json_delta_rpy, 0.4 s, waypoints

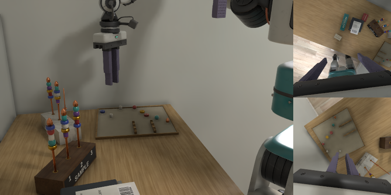R 221 -645 153, 0 0 -100, 94 34 1, 28. L 369 -51 403, 0 0 -100, 0 -100 0, 128. Base. Camera 770 158 416, -63 -71 -32, -75 66 0

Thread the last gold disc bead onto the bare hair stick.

{"right": {"position": {"x": -120.2, "y": 20.7, "z": -98.6}, "rotation": {"roll": -0.2, "pitch": 0.6, "yaw": 5.5}}, "left": {"position": {"x": 0.0, "y": -0.1, "z": 0.0}, "rotation": {"roll": 0.0, "pitch": -0.1, "yaw": 0.0}}, "base": {"forward": 0.1, "left": 0.0, "turn_left": 0.0}}
